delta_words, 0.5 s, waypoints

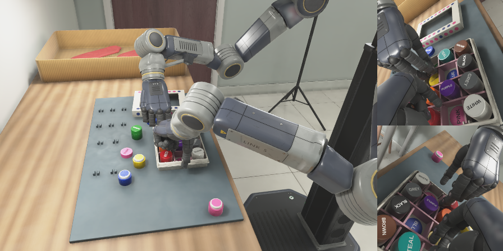R -59 469 643, 1 100 -7, 20 -7 -98, 0, tips 15 40 125, 23 54 125, 6 52 125, -10 43 56, -21 41 51. L -13 466 538, -1 100 1, 46 1 -89, 30, tips 15 -16 124, 15 -78 125, 6 -44 74, -10 -40 66, -21 -39 60. Base. Camera 513, 1 57 82, 100 -3 0

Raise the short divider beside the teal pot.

R left 1 tipright 2t502517494i499494498m499488493r500500500l500500500 L right 1 down 5 near 2 tipnear 1 close 1t500500500i500501500m500500500r500500500l500500500 B499500500
